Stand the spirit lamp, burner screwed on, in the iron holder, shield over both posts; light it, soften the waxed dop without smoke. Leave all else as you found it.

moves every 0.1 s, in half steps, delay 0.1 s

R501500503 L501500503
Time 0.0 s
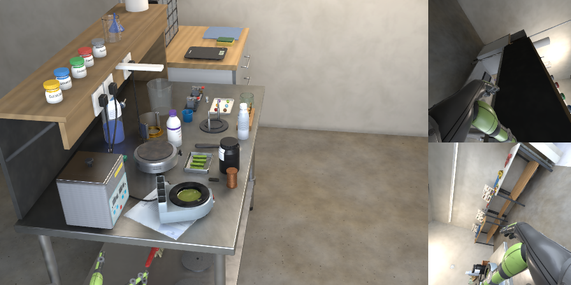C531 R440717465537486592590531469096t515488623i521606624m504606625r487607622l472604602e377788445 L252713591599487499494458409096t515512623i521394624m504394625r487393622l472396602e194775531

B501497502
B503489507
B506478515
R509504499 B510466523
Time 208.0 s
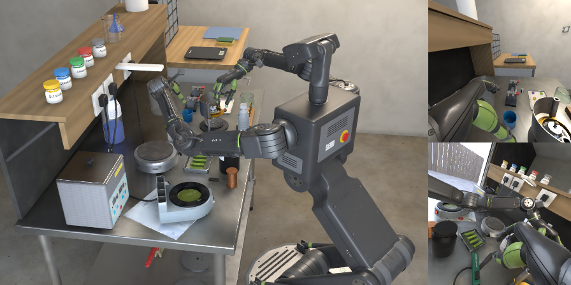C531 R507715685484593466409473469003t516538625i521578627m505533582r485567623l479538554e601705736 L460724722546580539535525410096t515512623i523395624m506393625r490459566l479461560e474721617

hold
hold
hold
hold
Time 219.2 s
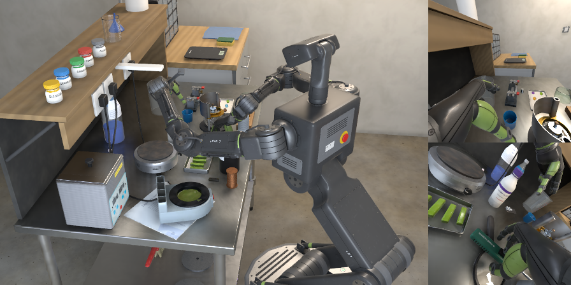C531 R504758679497600502414497552028t513515625i521582626m505533582r488582622l479538554e576706724 L459724722546579540535525410096t515512623i523395624m506393625r490459566l479461560e474721617

hold
Rt501506500i500494500r500495500
Rt501515501i501494501r499492501
Rt501515500i502495501r497492500
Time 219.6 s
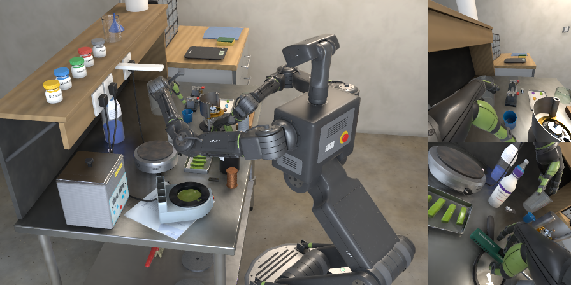C531 R504758679497600502414497552019t514521625i521577626m505533582r487578622l479538554e576706724 L459724722546579540535525410096t515512623i523395624m506393625r490459566l479461560e474721617

Rt502516499i502495501r498491500
R503498499t503517498i501493501r500491499
Rt502512498i500493500r501492499
Rt502518495i499491499r501492499
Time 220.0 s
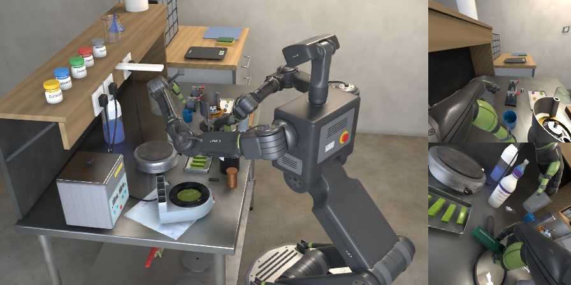C531 R504758679497600502414497552004t516535625i523574628m505533583r485570622l479538554e576706724 L459724722546579540535525410096t515512623i523395624m506393625r490459566l479461560e474721617

Rt501522493i499489498r501491499
Rt500522493
Rt498523492
Rt497523492
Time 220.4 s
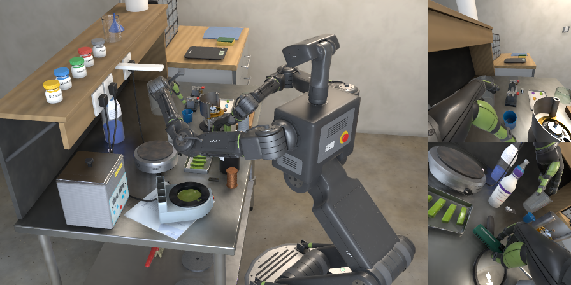C531 R504758679497600502414497552002t518537625i523575628m505533583r485568623l479538554e576706724 L459724722546579540535525410096t515512623i523395624m506393625r490459566l479461560e474721617

Rt496523492
hold
hold
hold
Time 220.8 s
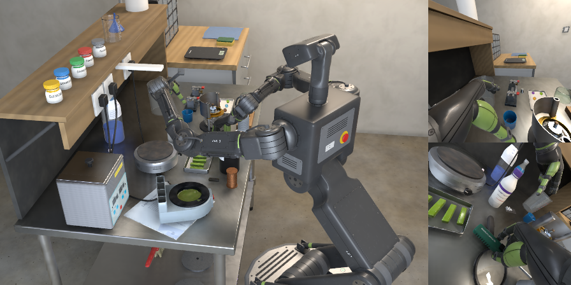C531 R504758679497600502414497552002t517537626i522575628m505534583r485569623l479538554e576706724 L459724722546579540535525410096t515512623i523395624m506393625r490459566l479461560e474721617

hold
hold
hold
hold
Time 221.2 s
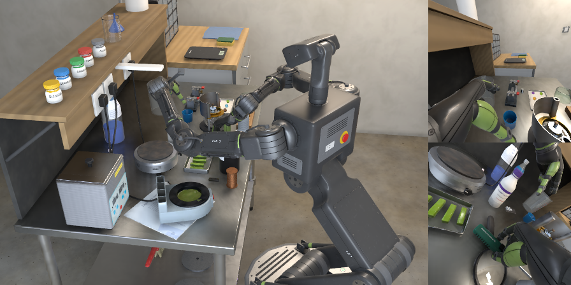C531 R504758679497600502414497552002t517537626i522575628m505534583r485569623l479538554e576706724 L459724722546579540535525410096t515512623i523395624m506393625r490459566l479461560e474721617

hold
hold
hold
hold
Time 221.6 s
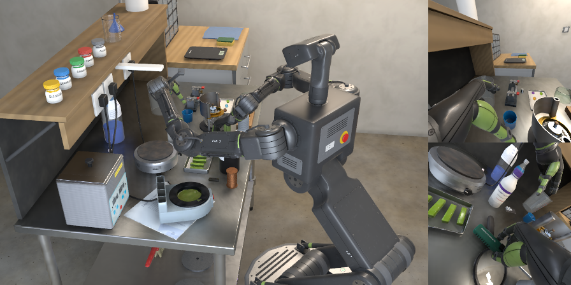C531 R504758679497600502414497552002t517537626i522575628m505534583r485569623l479538554e576706724 L459724722546579540535525410096t515512623i523395624m506393625r490459566l479461560e474721617

hold
hold
hold
R499484502e500488500
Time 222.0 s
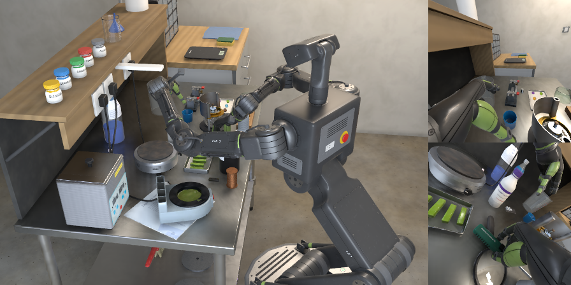C531 R504758679497600502414497552002t517537626i522575628m505534583r485569623l479538554e576706724 L459724722546579540535525410096t515512623i523395624m506393625r490459566l479461560e474721617

R496468505e501474503
R492452510499498502500
R492446510497492503500
R496438511492482506500
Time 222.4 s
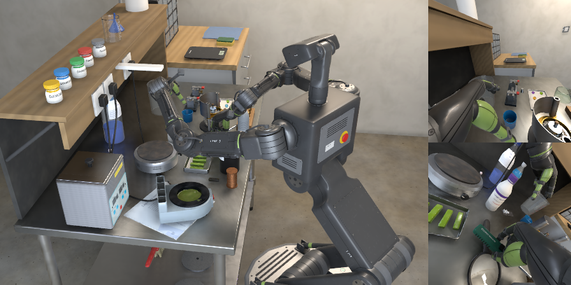C531 R502751681497600501414497551002t517537626i523575628m505534583r485569623l479538554e576702724 L459725722546579539535525410096t515512623i523395624m506393625r490459566l479461560e474722617

R502444511487474508500
R507444511482468509500
R508446509482468509500
R508450509484468511500e549496523
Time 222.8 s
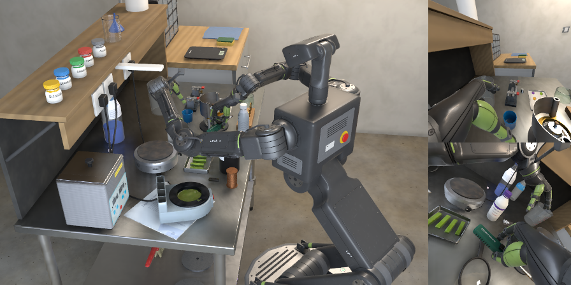C531 R502739682492599490406496533002t517537626i522575628m505534583r485569623l479538554e585699730 L459724722546579540535525410096t515512623i523395624m506393625r490459566l479461560e474721617

R508454509484468511500e548502520 Le501496503
R508458509484468509500
R510464508482468509500
R511464506482468511500
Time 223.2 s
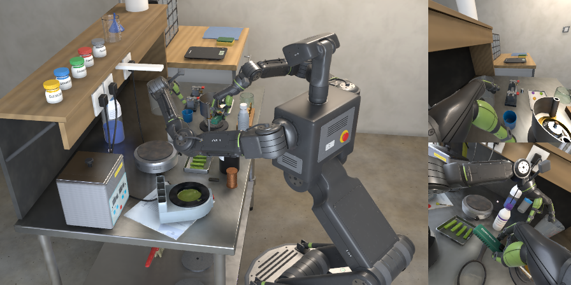C531 R503730684489597477401491511002t517537626i522575628m505534583r485569623l479538554e595700734 L460725722546579539535525410096t515512623i523395624m506393625r490459566l479461560e474721617

R513464506482468511500
R514452503484470511500
R515442499483470513500
R514446496483470513500
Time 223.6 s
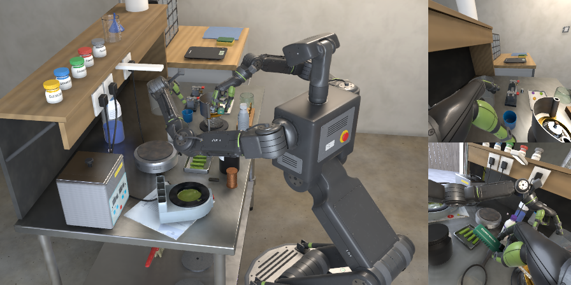C531 R506720684488592462402483490002t517537626i522575628m505534583r485569623l479538554e600704736 L460724722546580539535525410096t515512623i523395624m506393625r490459566l479461560e474721617

R511462498484472511500
R507480498489482507500
R503492499
hold
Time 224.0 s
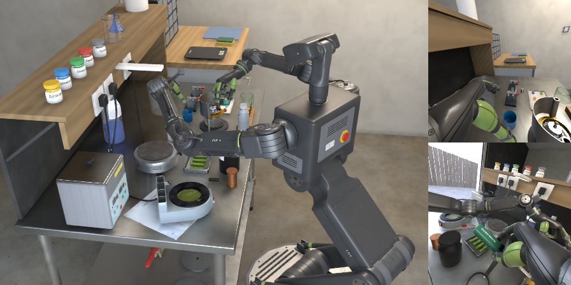C531 R507714684489587451406475476002t517537626i522575628m505534583r485569623l479538554e601708736 L460724722546580539535525410096t515512623i523395624m506393625r490459566l479461560e474721617

hold
hold
hold
hold
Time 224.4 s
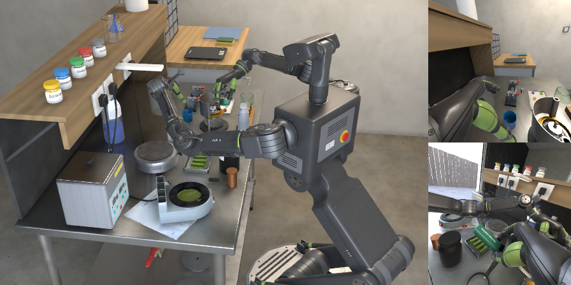C531 R507714684489587451406475476002t517537626i522575628m505534583r485569623l479538554e601708736 L460724722546580539535525410096t515512623i523395624m506393625r490459566l479461560e474721617

Rt494507496m500502506
Rt492506496m500504508
Rt491506496m500504508
Rt493514495i500493499m500503507r501492498
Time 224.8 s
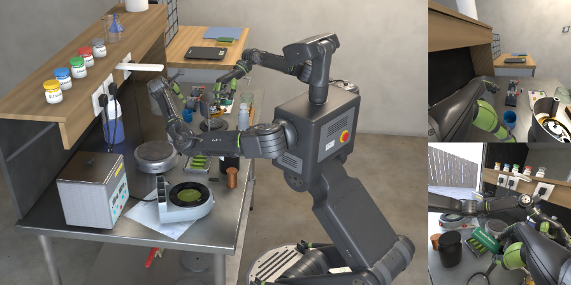C531 R507714684489587451406475476007t512531626i522569627m505537590r485568623l479538554e601708736 L460724722546580539535525410096t515512623i523395624m506393625r490459566l479461560e474721617

Rt497522493
Ri500496499m500500504
Rm500500504
hold
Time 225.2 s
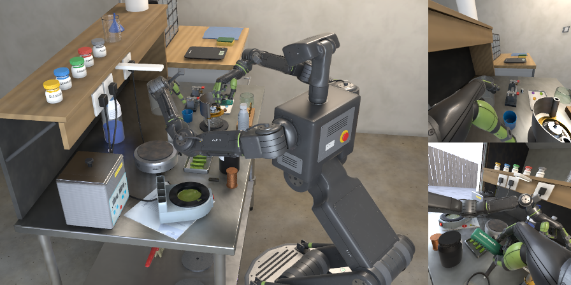C531 R507714684489587451406475476006t511533625i523571627m505538594r485568623l479538554e601708736 L460724722546580539535525410096t515512623i523395624m506393625r490459566l479461560e474721617

hold
hold
hold
hold
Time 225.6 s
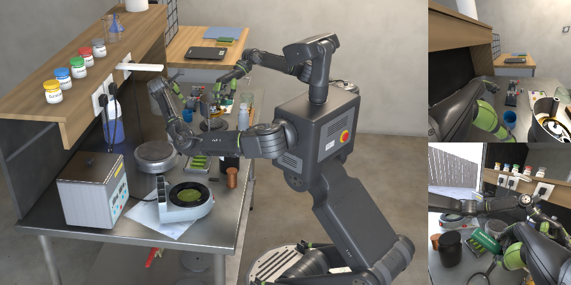C531 R507714684489587451406475476006t511533625i523571627m505538595r485568623l479538554e601708736 L460724722546580539535525410096t515512623i523395624m506393625r490459566l479461560e474721617

Rm500506508
hold
Rm500506508
Rt497519494m499507508r502490497
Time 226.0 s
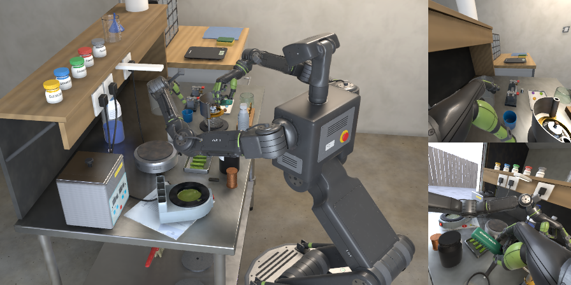C531 R507714684489587451406475476007t511534625i523572627m506541598r484570624l479538554e601708736 L460724722546580539535525410096t515512623i523395624m506393625r490459566l479461560e474721617

Rt497518494i500492499m499507507
Rm499506507r502489497
hold
hold
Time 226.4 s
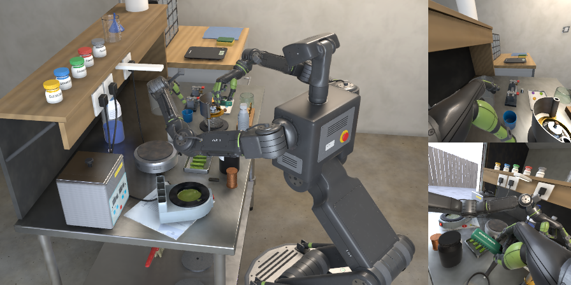C531 R507714684489587451406475476009t511535625i523572627m505545604r484570624l479538554e601708736 L460724722546580539535525410096t515512623i523395624m506393625r490459566l479461560e474721617

hold
hold
hold
hold
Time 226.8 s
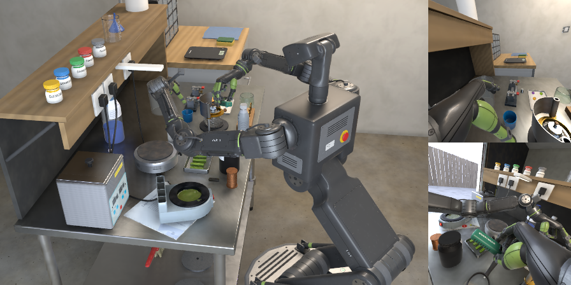C531 R507714684489587451406475476009t511535625i523572627m505546605r484570624l479538554e601708736 L460724722546580539535525410096t515512623i523395624m506393625r490459566l479461560e474721617

hold
hold
hold
hold
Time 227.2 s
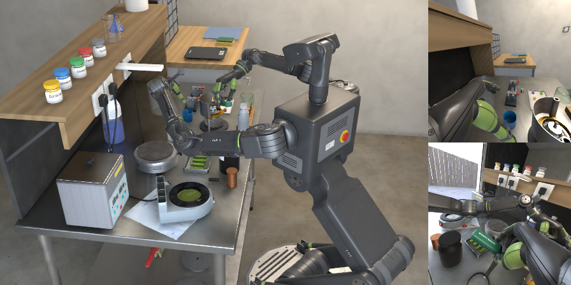C531 R507714684489587451406475476009t511535625i523572627m505546605r484570624l479538554e601708736 L460724722546580539535525410096t515512623i523395624m506393625r490459566l479461560e474721617

hold
hold
hold
hold
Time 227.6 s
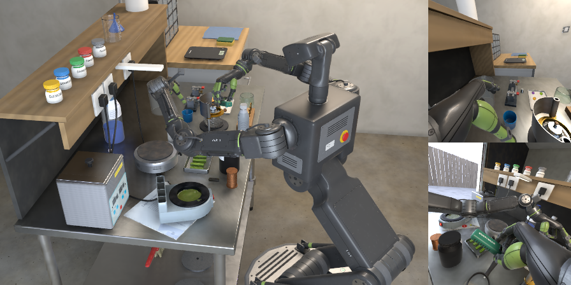C531 R507714684489587451406475476009t511535625i523572627m505546605r484570624l479538554e601708736 L460724722546580539535525410096t515512623i523395624m506393625r490459566l479461560e474721617

hold
hold
hold
hold
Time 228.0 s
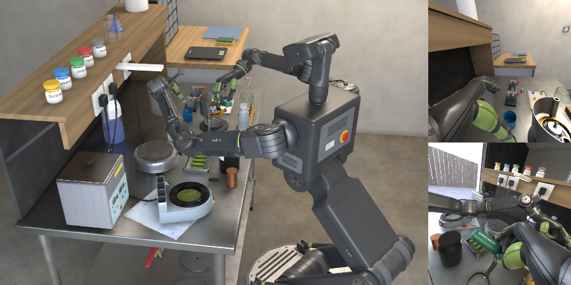C531 R507714684489587451406475476009t511535625i523572627m505546605r484570624l479538554e601708736 L460724722546580539535525410096t515512623i523395624m506393625r490459566l479461560e474721617

hold
hold
hold
hold
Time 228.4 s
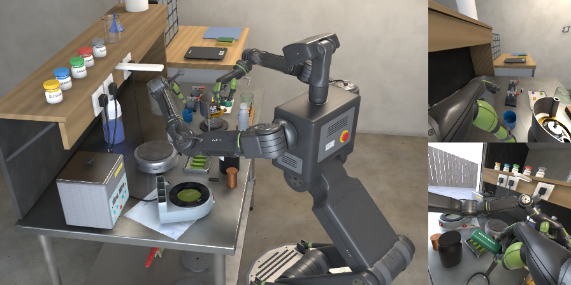C531 R507714684489587451406475476009t511535625i523572627m505546605r484570624l479538554e601708736 L460724722546580539535525410096t515512623i523395624m506393625r490459566l479461560e474721617

hold
hold
hold
hold
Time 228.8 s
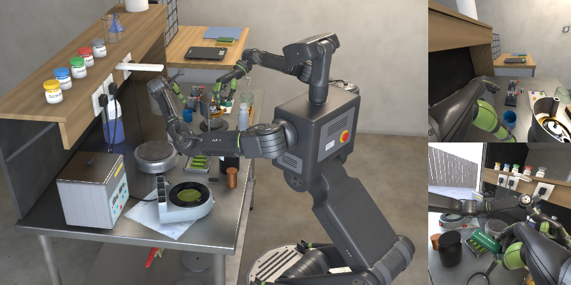C531 R507714684489587451406475476009t511535625i523572627m505546605r484570624l479538554e601708736 L460724722546580539535525410096t515512623i523395624m506393625r490459566l479461560e474721617

R502500501
R503506509
R504516520
R502520524499500502500
